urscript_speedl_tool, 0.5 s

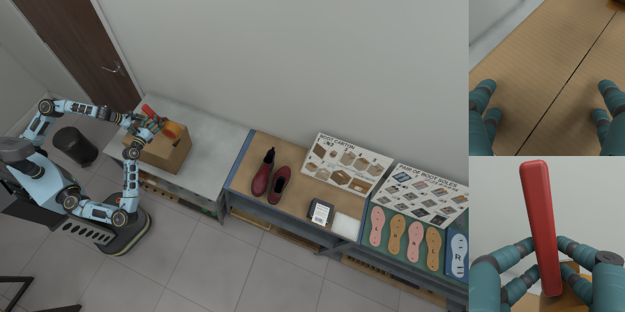R -411 1044 742, 39 0 92, 85 -39 -36, 15, tips 17 -16 130, 19 15 130, -19 20 130, -19 -12 129. L -555 1224 813, 63 77 14, 22 0 -97, 110, tips 19 64 131, 19 -63 131, -19 -63 131, -19 63 131. Base. Camera 1482, 0 89 45, 100 0 0

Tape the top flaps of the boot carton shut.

speedl(in_tool([0.009, -0.140, 0.001, 0.00, 0.01, -0.51]), a=5) # right
rq_move(255) # right
set_thumb([0.002, 0.001, -0.001]) # right
set_index([0.000, 0.000, 0.000]) # right
set_middle([0.000, 0.000, 0.000]) # right
set_ring([0.000, 0.000, 0.000]) # right
speedl(in_tool([0.000, -0.003, -0.012, 0.00, 0.00, 0.00]), a=5) # left
rq_move(3) # left
set_thumb([0.000, 0.000, 0.000]) # left
set_index([0.000, 0.000, 0.000]) # left
set_middle([0.000, 0.000, 0.000]) # left
set_ring([0.000, 0.000, 0.000]) # left
set_base([0.000, 0.000, 0.000])
